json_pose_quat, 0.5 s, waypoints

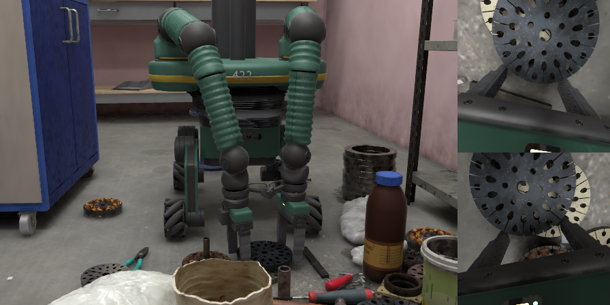R 454 -28 34, -2 5 -100, 97 24 -1, 91. L 421 109 34, 1 -4 -100, -97 -24 0, 91. Base. Camera 1541 -115 569, -97 6 -23, 6 100 0
{"right": {"position": [0.454, -0.028, 0.034], "rotation": [0.021, -0.616, -0.788, -0.012], "gripper": 0.091}, "left": {"position": [0.421, 0.109, 0.034], "rotation": [0.014, 0.788, -0.615, 0.016], "gripper": 0.091}, "base": [0.000, 0.000, 0.000]}

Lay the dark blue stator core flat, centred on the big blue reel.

{"right": {"position": [0.463, -0.042, 0.195], "rotation": [0.033, -0.654, -0.755, -0.028], "gripper": 0.090}, "left": {"position": [0.447, 0.068, 0.195], "rotation": [0.028, 0.756, -0.653, 0.033], "gripper": 0.090}}
